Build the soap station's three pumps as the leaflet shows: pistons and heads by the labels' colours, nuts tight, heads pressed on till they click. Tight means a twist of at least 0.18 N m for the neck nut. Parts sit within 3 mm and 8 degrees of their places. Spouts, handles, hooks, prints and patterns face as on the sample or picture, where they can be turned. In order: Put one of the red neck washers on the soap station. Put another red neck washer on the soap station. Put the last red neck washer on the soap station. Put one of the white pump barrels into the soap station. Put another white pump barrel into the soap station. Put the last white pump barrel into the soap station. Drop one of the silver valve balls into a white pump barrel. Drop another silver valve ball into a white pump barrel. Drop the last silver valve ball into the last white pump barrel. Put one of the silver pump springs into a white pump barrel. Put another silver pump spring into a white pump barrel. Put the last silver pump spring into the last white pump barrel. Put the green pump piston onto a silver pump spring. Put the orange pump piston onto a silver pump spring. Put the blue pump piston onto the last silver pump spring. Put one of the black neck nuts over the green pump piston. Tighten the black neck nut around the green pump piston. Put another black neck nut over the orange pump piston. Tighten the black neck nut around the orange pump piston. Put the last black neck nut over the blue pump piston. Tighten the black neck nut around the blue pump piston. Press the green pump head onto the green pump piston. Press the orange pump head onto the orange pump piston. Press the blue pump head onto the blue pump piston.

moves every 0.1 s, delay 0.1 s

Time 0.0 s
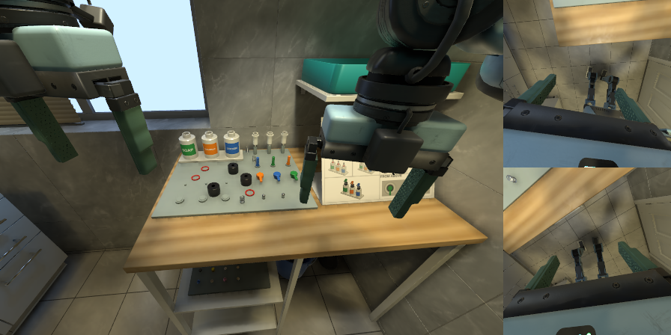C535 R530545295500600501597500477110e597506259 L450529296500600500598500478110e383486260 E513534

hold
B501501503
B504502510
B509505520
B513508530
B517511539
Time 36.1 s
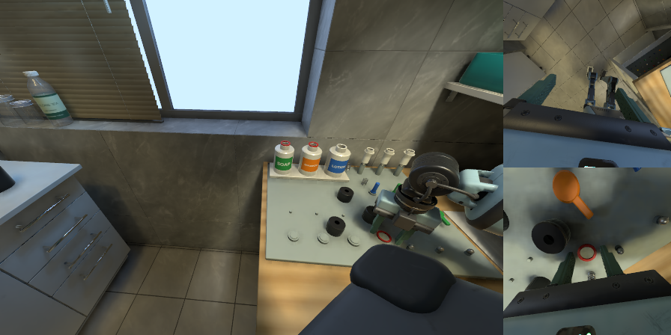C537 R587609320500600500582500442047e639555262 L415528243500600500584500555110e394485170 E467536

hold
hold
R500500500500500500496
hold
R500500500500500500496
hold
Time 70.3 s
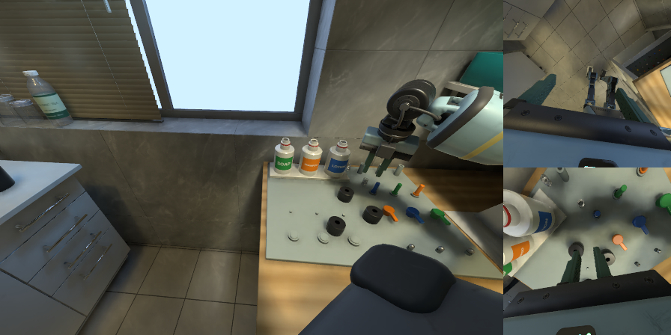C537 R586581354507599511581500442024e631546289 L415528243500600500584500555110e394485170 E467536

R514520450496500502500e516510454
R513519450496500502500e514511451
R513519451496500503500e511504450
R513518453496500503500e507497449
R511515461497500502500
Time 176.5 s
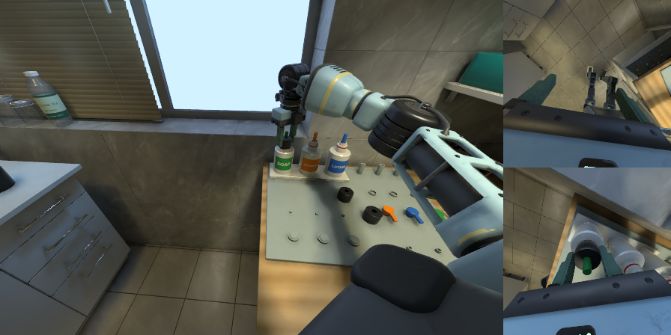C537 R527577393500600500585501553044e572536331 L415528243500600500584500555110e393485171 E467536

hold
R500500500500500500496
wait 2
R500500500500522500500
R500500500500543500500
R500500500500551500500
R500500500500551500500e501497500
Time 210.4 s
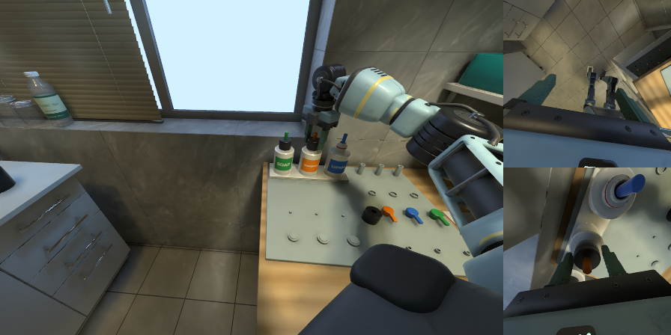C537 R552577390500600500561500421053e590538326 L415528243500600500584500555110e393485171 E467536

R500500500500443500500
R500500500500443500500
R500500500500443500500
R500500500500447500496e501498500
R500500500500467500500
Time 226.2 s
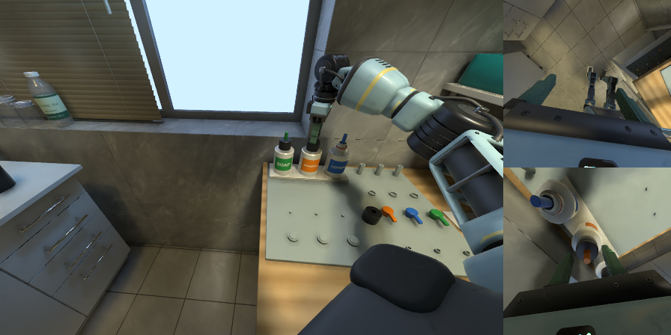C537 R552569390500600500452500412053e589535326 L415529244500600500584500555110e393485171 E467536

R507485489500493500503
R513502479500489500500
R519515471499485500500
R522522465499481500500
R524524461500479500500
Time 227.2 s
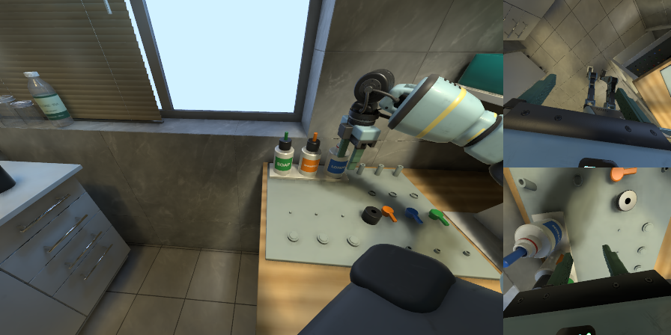C537 R570579361500600500507500400056e620543305 L415529244500600500584500555110e393485171 E467536

R524524461499479501500e528510460
R524523462500479501500e524509459
R521520466500482500500e520506462
R515516474499487500500e513504471
R510511484499491500500
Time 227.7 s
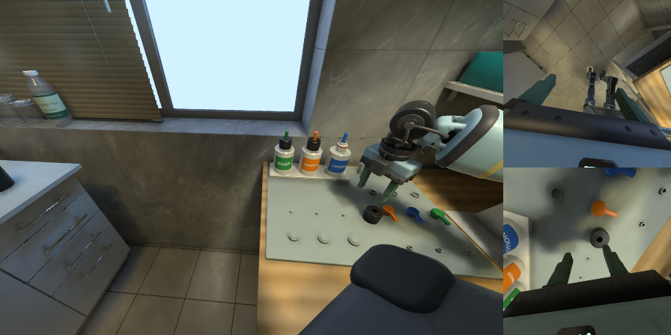C537 R583591340500600500545500411056e634546283 L415528243500600500584500555110e394485171 E467536

R505506492500495500500
R502502497500498500500
hold
R501500500
hold
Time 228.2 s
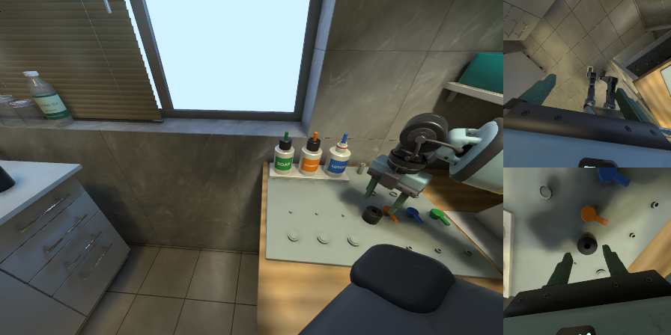C537 R586594335500600500553500415056e636547277 L415528243500600500584500555110e394485170 E467536

hold
hold
R500508500
R500515500
R500519499
R500521499
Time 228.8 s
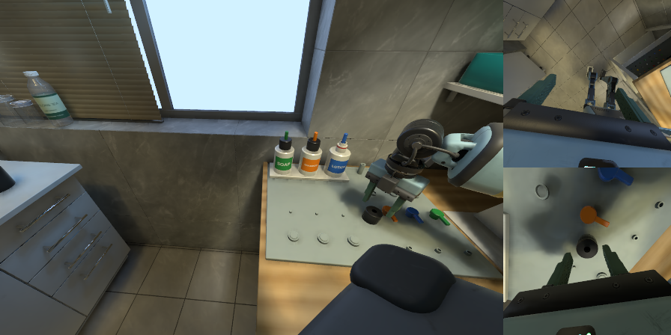C537 R586597335500600500553500415056e636547277 L415528243500600500584500555110e394485171 E467536

R500519500
R500516500
R500510500
R500505500e500505501
Re500505500
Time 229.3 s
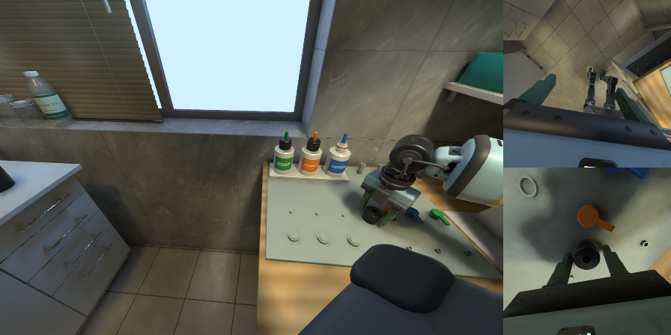C537 R586607335500600500553500415056e636546277 L415528243500600500584500555110e394485170 E467536

hold
hold
R500501500
hold
R500500500
R500500500500500500494
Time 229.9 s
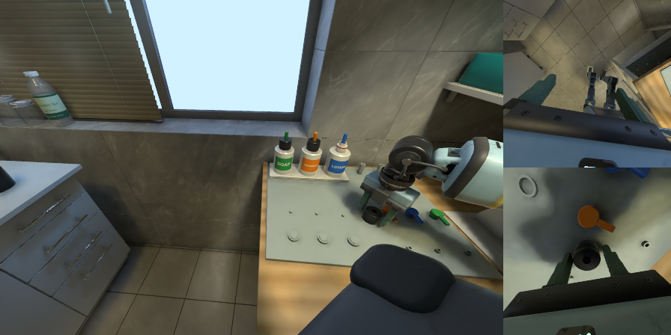C537 R586607335500600500553500415056e636548277 L415528243500600500584500555110e394485171 E467536

hold
hold
R500500500500500500494
hold
R500500500500500500494
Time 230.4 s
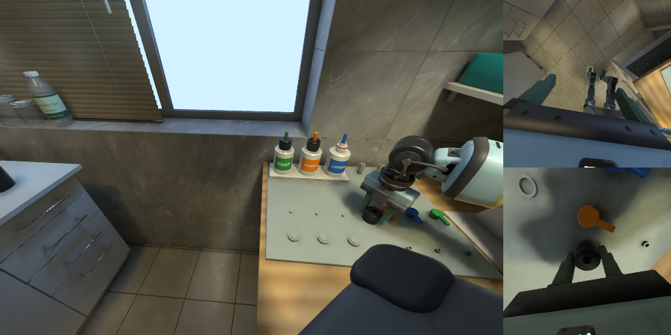C537 R586607335500600500553500415044e636548277 L415528243500600500584500555110e394485171 E467536

hold
R500500500500500500494
R500498500
R500491500
R500481501
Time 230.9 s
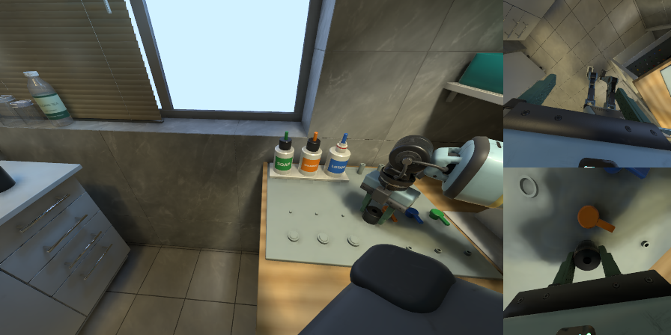C537 R586607335500600500553500415043e636548277 L415528243500600500584500555110e394485170 E467536

R499469507500496500500
R497460515500492500500
R496462522500489500500
R495467527500486500500
R494467533500482500500
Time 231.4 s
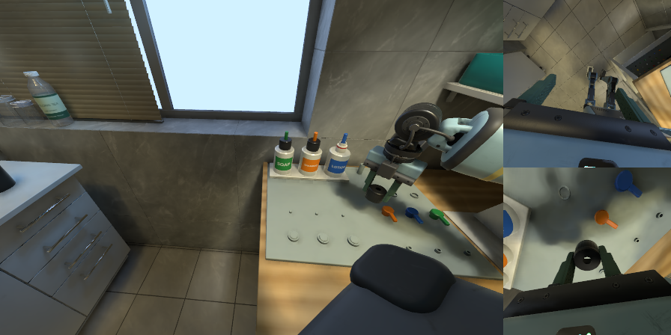C537 R585589342500600500564500423043e634546282 L415528243500600500584500555110e394485171 E467536

R493465537500480500500
R493464539500479499500
R493464540501479499500
R492466541501478500500
R493468542500477500500
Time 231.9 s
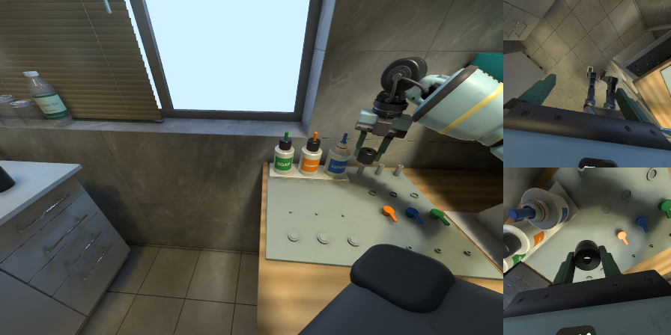C537 R581569363500600500588500453043e623542301 L415528243500600500584500555110e394485170 E467536

R493471544500476499500e463483533
R492476544501477499500e463479528
R494484537502480499500
R496494529502485499500
R498500518501491500500
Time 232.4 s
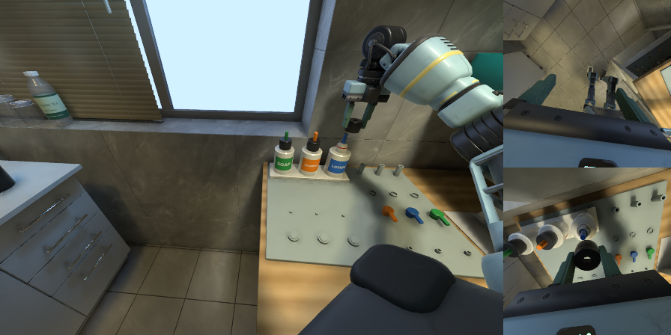C537 R577556384500600499600500492043e604534318 L415528243500600500584500555110e394485170 E467536

R499502509500496500500
hold
hold
hold
hold
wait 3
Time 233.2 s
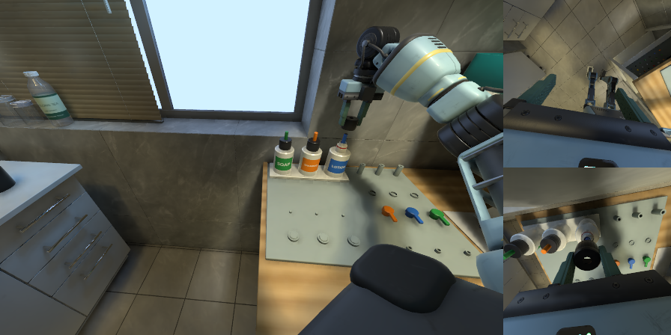C537 R577557388500600500600500498043e599532321 L415528243500600500584500555110e394485170 E467536

R500504501500496500500
R501509501500492500500
R501514501500487500500
R501518500500485500500
R500522500500488500500
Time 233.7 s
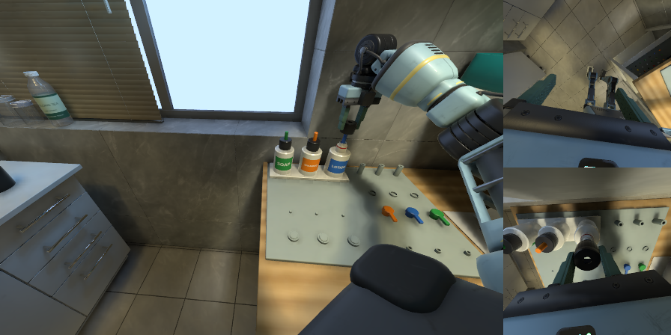C537 R577561388500600500599500513043e600534320 L415528243500600500584500555110e394485171 E467536

R500524500500493500500
R500521501500497500500
R500517501
R500515500
R500514499
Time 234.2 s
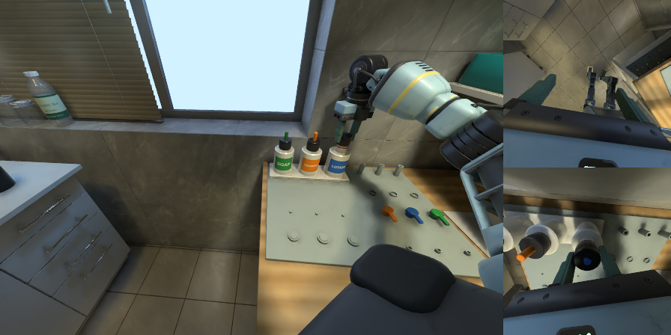C537 R577573388500600500598500522043e603538319 L415528243500600500584500555110e394485170 E467536

R500510499
R500506500
R500503500
hold
hold
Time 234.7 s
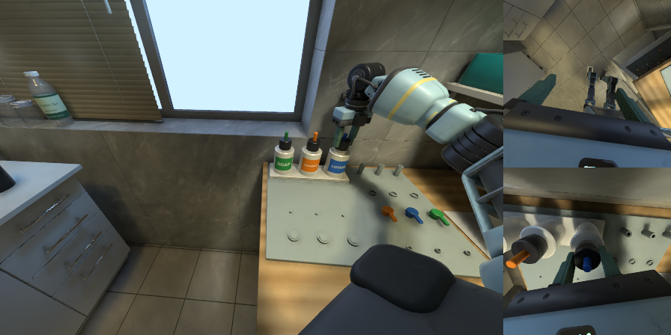C537 R577576388500600500598500522043e604540319 L415528243500600500584500555110e394485171 E467536

R500502500500521500506
R500502500500543500500
R500502500500551500500
R500502500500552500500e501498499 Le501500500
R500502500500552500500
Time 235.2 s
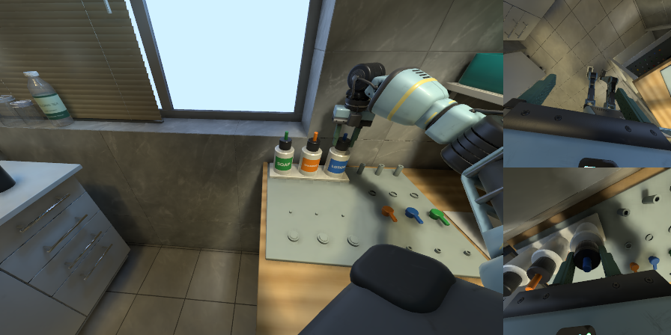C537 R577576388500600500593500463043e604540319 L415528243500600500584500555110e394485171 E467536

R500502500500552500500
R500502500500552500500
R500502500500553500500
R500502500500553500500
R500502500500552500500
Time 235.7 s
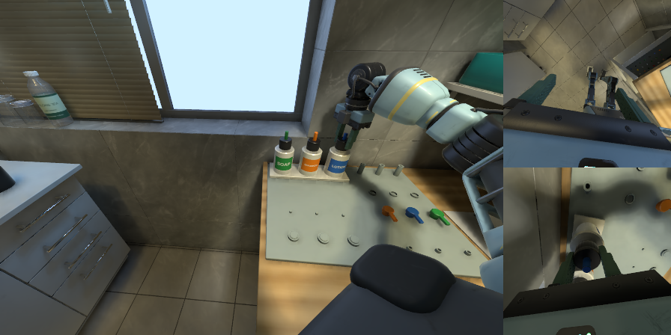C537 R577576388500600500521500402043e604540319 L415528243500600500584500555110e394485170 E467536

R500502500500552500500e500499501
R500502500500549500500
R500502500500531500500
R500502500500511499510
R500502500500502499509
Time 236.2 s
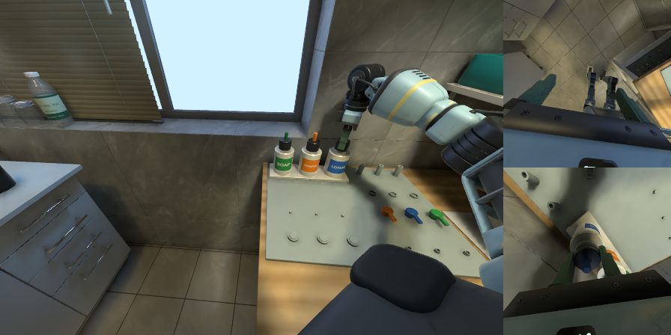C537 R577577388500600500449500414043e604540319 L415529244500600500584500555110e394485171 E467536

hold
hold
R500500500500496500500
R500500500500477500500
R500500501500458500500
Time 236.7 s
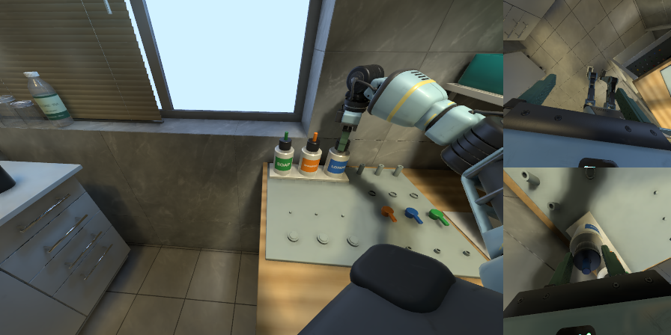C537 R577577388501600500454500411052e604540319 L415529244500600500584500555110e394485171 E467536

R500499500499449500500
R500499500499447500500e500497500 Le500501500
R500500500500447501500
R500500500500447501500
R500500500500447500500
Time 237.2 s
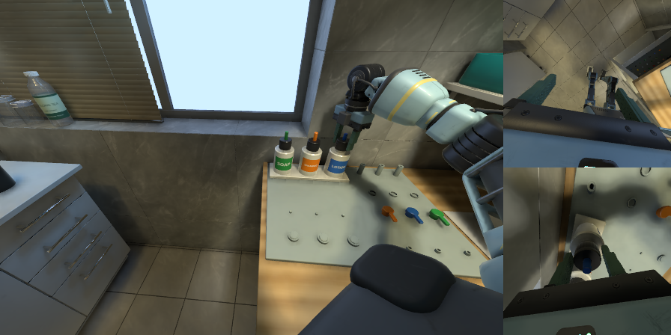C537 R577577388500600500546500411052e604540318 L415528243500600500584500555110e394485170 E467536

R500499500500447500500
R500499500500447500500
R500500500500447500500
R500500500500447500500e500497500 Le501500500
R500500500500450500496
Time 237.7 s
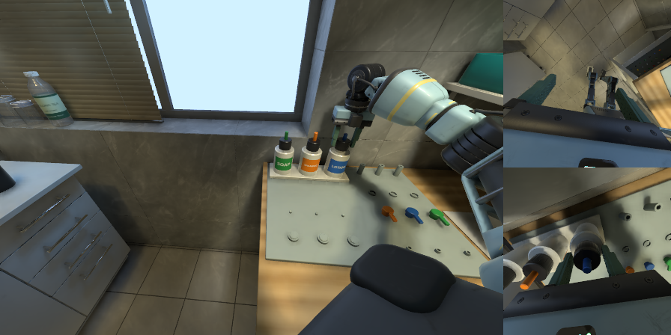C537 R577577388500600500600500491052e604540319 L415528243500600500584500555110e394485170 E467536

R500500500500469500500
R500500500500489500496
hold
R500500500500500500496
hold
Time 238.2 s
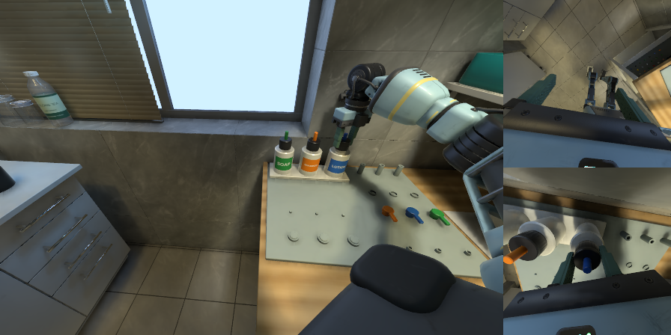C537 R577576388500600500596500530044e604539318 L415528243500600500584500555110e394485170 E467536

R500500500500501500496
hold
hold
R500500500500522500500
R500500500500544500500
R500500500500552500500
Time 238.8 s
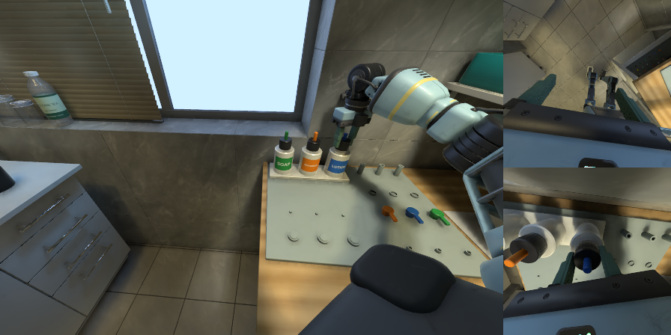C537 R577576388500600500599500516044e604539318 L415528243500600500584500555110e394485170 E467536

R500500500500553500500
R500500500500554500500
R500500500500553500500e501498500
R500500500500553500500 Le498501501
R500500500500554500500
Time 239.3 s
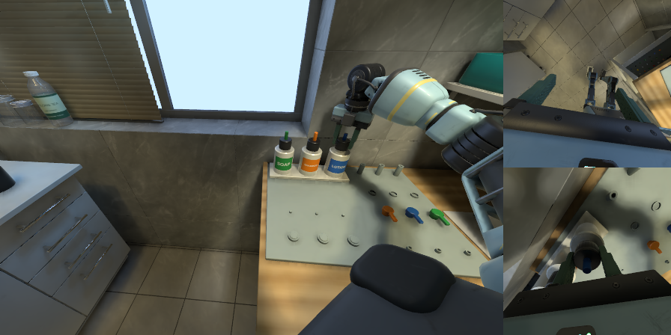C537 R577577388500600500567500426044e604540318 L415528243500600500584500555110e394485170 E467536

R500500500500554500500
R500500500500553500500e500497500 Le501500500
R500500500500553500500
R500500500500549500500
R500500500500530500500
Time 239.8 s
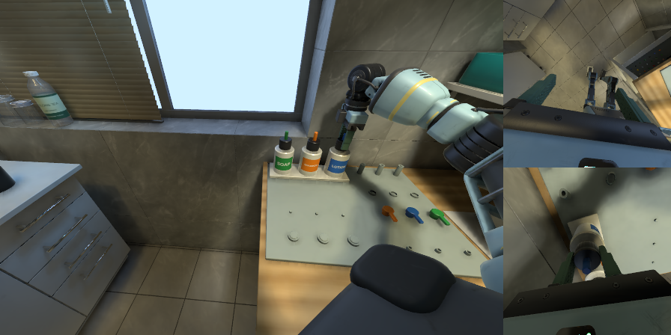C537 R577577388500600500473500404044e604539318 L415528243500600500584500555110e394485171 E467536

R500500500500511500510
R500500500500502500509
hold
hold
R500500500500496500500
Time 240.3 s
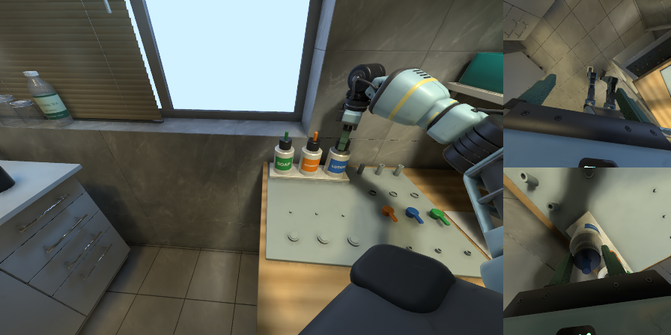C537 R577577388500600500448500415053e604540318 L415528243500600500584500555110e394485170 E467536

R500500500500478500500
R500500500500458500500
R500500500500449500500
R500500500500447500500
R500500500500447500500
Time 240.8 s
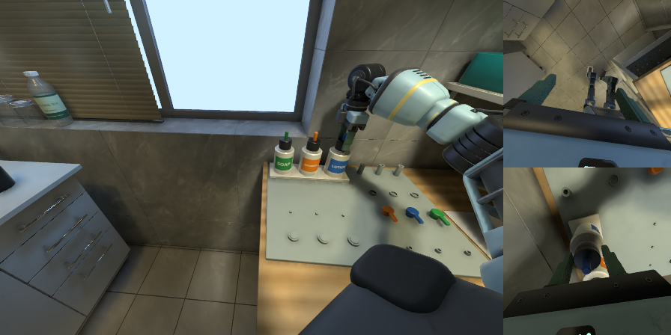C537 R577577388500600500498500400053e604540318 L415528243500600500584500555110e394485170 E467536

R500500500500446500500e499497500 Le500500501
R500500500500447500500
R500500500500447500500
R500500500500447500500
R500500501500447500500
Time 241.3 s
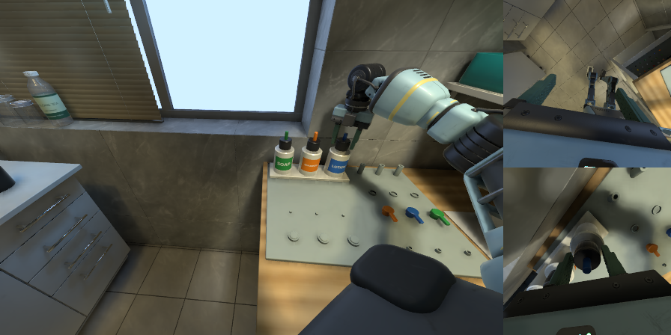C537 R577577388500600500583500445053e604539318 L415528243500600500584500555110e394485171 E467536

R500500500500447500500
R500500500500450500496
R500500500500469500500
R500500500500489499496
hold
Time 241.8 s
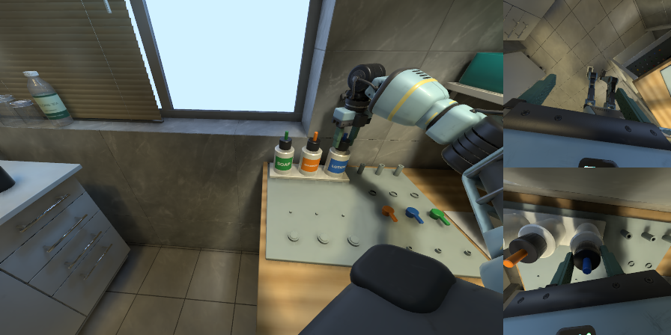C537 R577577388500600500596500528049e604540318 L415528243500600500584500555110e394485171 E467536

R500500500500500500496
hold
R500500500500500500496
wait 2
R500500500500523500500e501497500
R500500500500545500500
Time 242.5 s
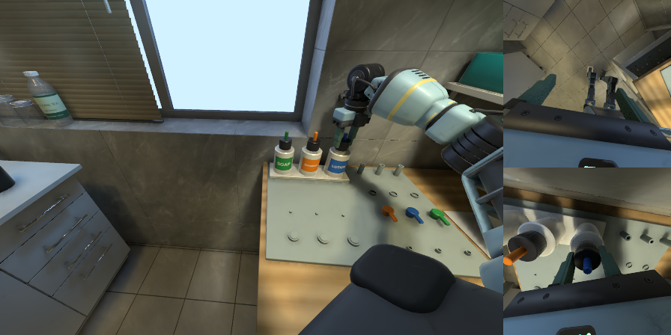C537 R577577388501600500597499525043e604540319 L415528243500600500584500555110e394485171 E467536

R500500500500552500500
R500500500500553500500
R500500500500553500500
R500500500500553500500
R500500500501553500500e501498499 Le500501500
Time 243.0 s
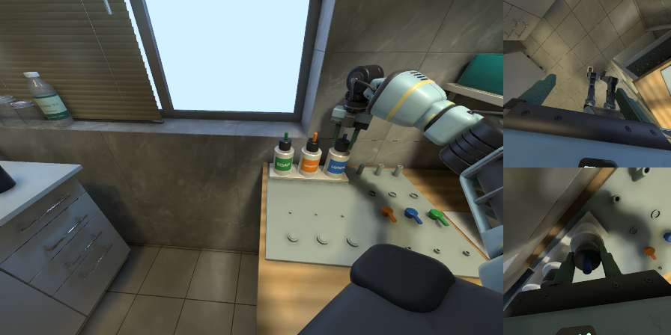C537 R577578388500600500574499433043e604541319 L415529244500600500584500555110e393485171 E467536

R500500501501554500500
R500500501500554500500
R500500501500553500500
R499500501501553500500
R499500501501550500500
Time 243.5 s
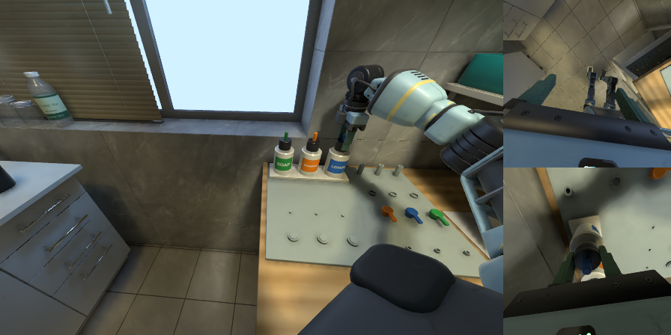C537 R577577388500600499483500401043e604540319 L415529244500600500584500555110e393485171 E467536

R500500501500531500500
R500500501500511500510
R500500501500502500509
hold
hold
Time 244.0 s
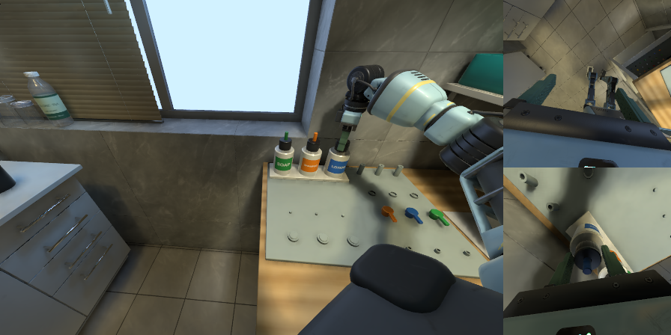C537 R577578388500600500447499415052e604541319 L415529244500600500584500555110e393485171 E467536

R500500500500496500500
R500500500500477500500
R500500500500457500500e502497500
R500500500500448500500
R500500500500447500500
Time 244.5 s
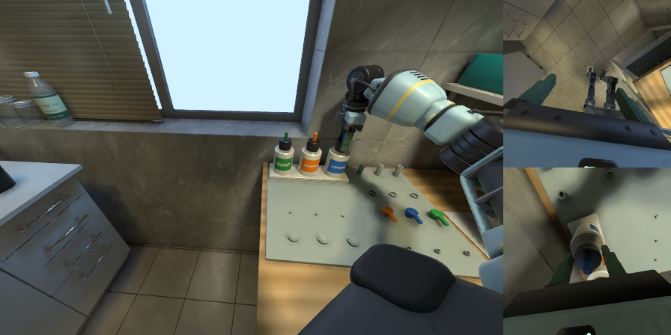C537 R577578389500600500489500401052e603540319 L415529244500600500584500555110e393486171 E467536

R500501500500447500500
R500500500500447500500
R500500500500447500500
R500500500500447500500
R500500500500447500500e501497499 Le500501500
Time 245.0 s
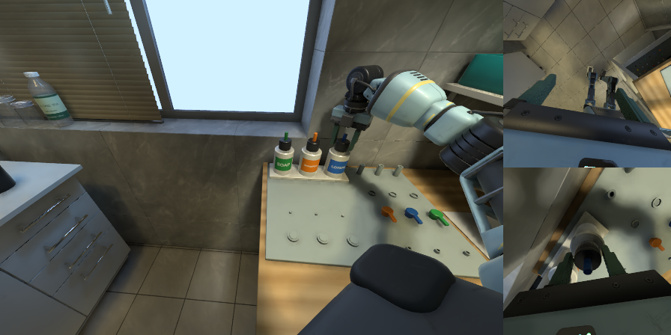C537 R577578389500600500578500437052e604541319 L415529244500600500584500555110e393485171 E467536

R500500500500447500500
R500499500500447501500
R500500500500451500496
R500500500500469500500
R500500500500489500496
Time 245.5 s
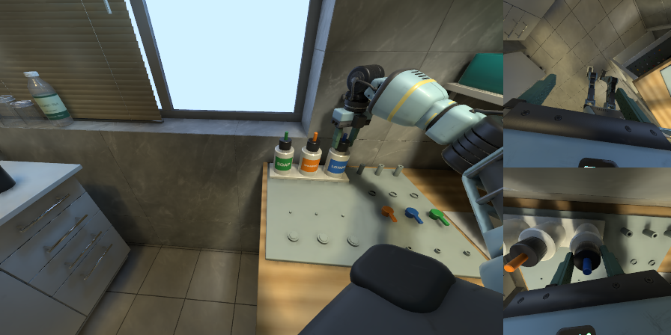C537 R577577388500600500597500525048e604540318 L415528244500600500584500555110e393485171 E467536

hold
R500500500500500500496
hold
R500500500500501500496
hold
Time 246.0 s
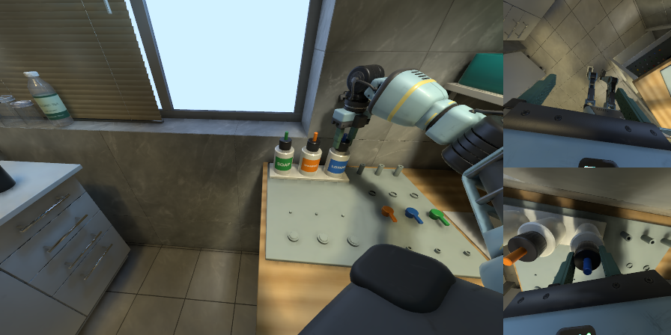C537 R577577388500600500596500529043e604540318 L415528244500600500584500555110e393485171 E467536

hold
hold
R500500500500522500500
R500500500500544500500
R500500500500552500500
R500500500500553500500e499498500 Le500501500
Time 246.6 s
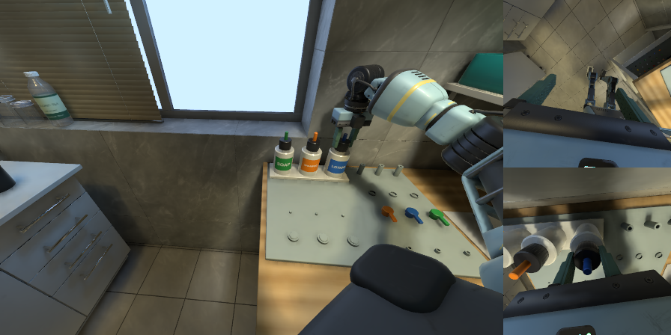C537 R577577388500600500600500497043e604540318 L415528244500600500584500555110e393485171 E467536

R500500500500553500500
R500500500500553500500
R499500500500553500500
R499500500500554500500
R499500500500553500500
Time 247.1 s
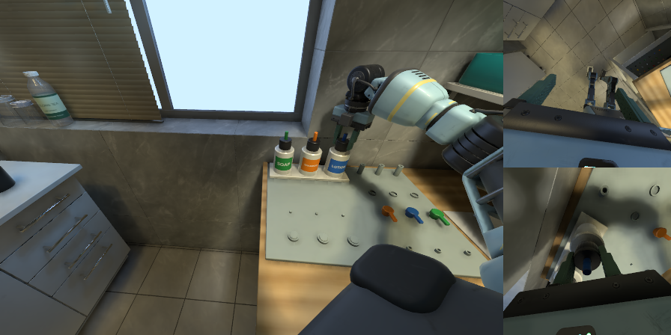C537 R577577388500600500560500420043e604540318 L415528243500600500584500555110e393485171 E467536

R499500501500553500500e500498501
R499500501500553500500
R499500501500550500500
R499500501500531500500
R499500501500511500510
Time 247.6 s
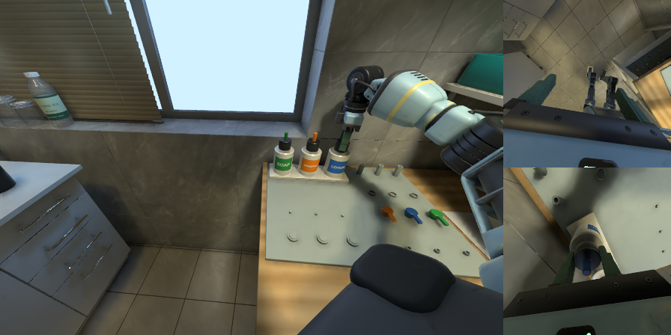C537 R577578388500600500457500410043e604540319 L415529244500600500584500555110e393486171 E467536

R499500501500502500509
hold
hold
R500500500500496500500
R500500500500477500500
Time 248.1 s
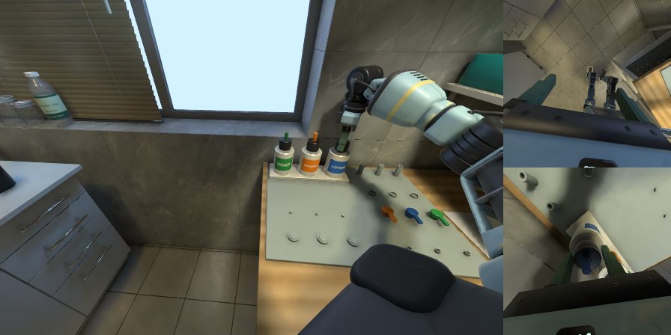C537 R577578389500600500448500415052e604540319 L415529244500600500584500555110e393485171 E467536

R500500500500457500500
R500500500500449500500
R501500500500447500500
R501500500500447500500e501497499 Le500501500
R500500500500447500500
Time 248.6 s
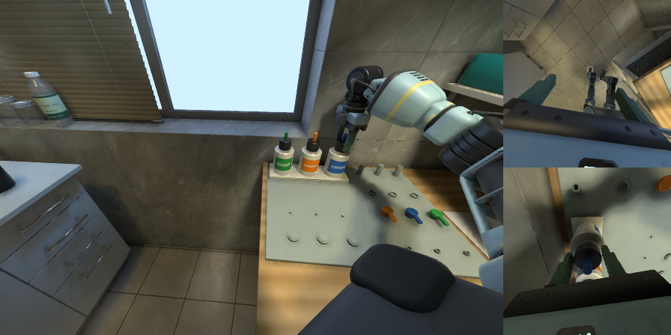C537 R577578389500600500518500402052e604541319 L415529244500600500584500555110e393485171 E467536

R499500500500446500500
R500500500499446500500
R500500500499447500500
R500500500500447500500
R500500500500447500500
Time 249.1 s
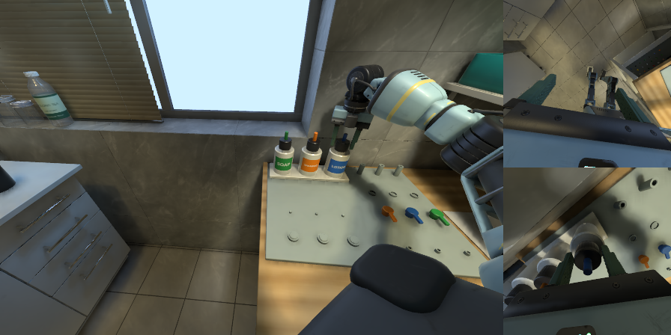C537 R577578388500600500593500463052e604540319 L415528243500600500584500555110e393485171 E467536

R500500500500451500496e501497499 Le501500500
R500500500500469500500
R500500500500489500496
hold
R500500500500500500496
